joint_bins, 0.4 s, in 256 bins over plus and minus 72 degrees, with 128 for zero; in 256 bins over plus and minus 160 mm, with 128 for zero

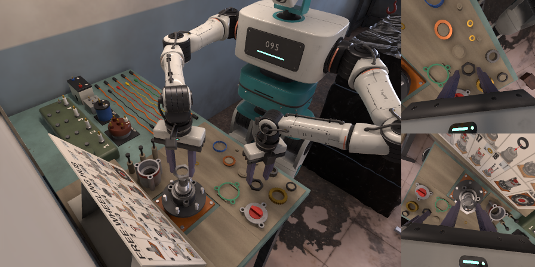R joints 91 0 -86 49 89 -94 -156, 571 -9 985, -1 0 -100, 41 -91 -1, 47. L joints 86 39 -107 122 76 -75 142, 347 137 851, 0 0 -100, -85 53 0, 54. Torso joints 391. Base. Camera 919 358 1602, -56 -47 -68, -65 76 1

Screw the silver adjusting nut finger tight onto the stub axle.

128 127 128 126 128 128 127 77 127 128 127 128 127 129 128 107 128 128 128 128
